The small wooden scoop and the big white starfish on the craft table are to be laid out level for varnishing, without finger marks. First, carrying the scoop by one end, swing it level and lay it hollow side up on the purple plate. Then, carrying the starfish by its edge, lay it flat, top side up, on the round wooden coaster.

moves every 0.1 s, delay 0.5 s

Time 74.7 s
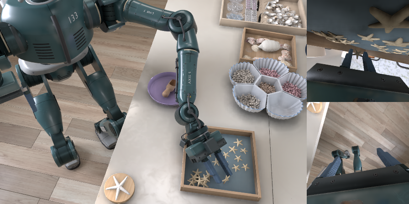C550 R407646357500600500415500447110e335614358 L552693336550547427583500556030e524635445

L501507498
L500505500
L499503502
L498502504500500500510
L498500503500500500508
hold
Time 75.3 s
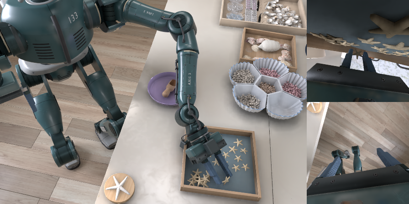C550 R407646357500600500415500447110e335614358 L553694335550547427583500556030e524636444

hold
hold
hold
L500502500502500501500
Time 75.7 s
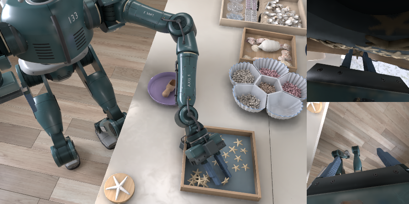C550 R407646357500600500415500447110e335614358 L552696336550547427583500556031e524637444

L500503500503500502500
L498502499
L495501499501501501500
L492501499501503500500
